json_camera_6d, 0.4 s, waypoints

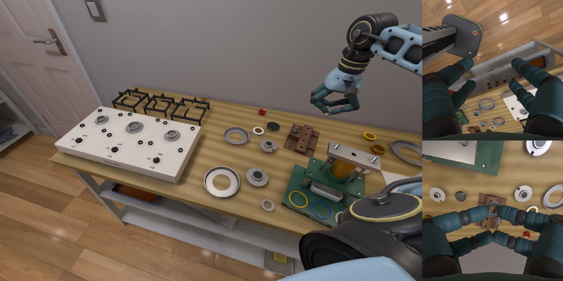R 353 -88 568, 0 70 72, -95 -23 23, 9, tips 19 -12 109, 19 13 109, -19 6 108, -19 -6 108. L -331 151 192, 0 70 72, -74 -48 47, 49, tips 19 33 131, 19 -33 131, -19 -33 131, -19 33 131. Base. Head -29 46. Camera 613, 0 -70 -72
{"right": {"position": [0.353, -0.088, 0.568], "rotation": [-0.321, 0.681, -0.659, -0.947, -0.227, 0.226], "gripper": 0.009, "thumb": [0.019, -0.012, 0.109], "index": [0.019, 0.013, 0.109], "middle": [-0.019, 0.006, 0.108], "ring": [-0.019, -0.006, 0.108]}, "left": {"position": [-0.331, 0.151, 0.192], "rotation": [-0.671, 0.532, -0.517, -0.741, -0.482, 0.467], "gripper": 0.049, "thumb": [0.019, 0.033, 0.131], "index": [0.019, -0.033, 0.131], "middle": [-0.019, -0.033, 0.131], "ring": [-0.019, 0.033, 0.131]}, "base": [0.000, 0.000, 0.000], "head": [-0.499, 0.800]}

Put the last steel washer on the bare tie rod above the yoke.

{"right": {"position": [0.353, -0.088, 0.568], "rotation": [-0.314, 0.679, -0.664, -0.949, -0.221, 0.224], "gripper": 0.000, "thumb": [0.019, -0.009, 0.107], "index": [0.019, 0.008, 0.106], "middle": [-0.019, 0.004, 0.106], "ring": [-0.019, -0.004, 0.107]}, "left": {"position": [-0.332, 0.150, 0.192], "rotation": [-0.662, 0.537, -0.523, -0.749, -0.475, 0.461], "gripper": 0.050, "thumb": [0.019, 0.033, 0.131], "index": [0.019, -0.033, 0.131], "middle": [-0.019, -0.033, 0.131], "ring": [-0.019, 0.033, 0.131]}, "base": [0.029, 0.061, -0.162], "head": [-0.497, 0.800]}
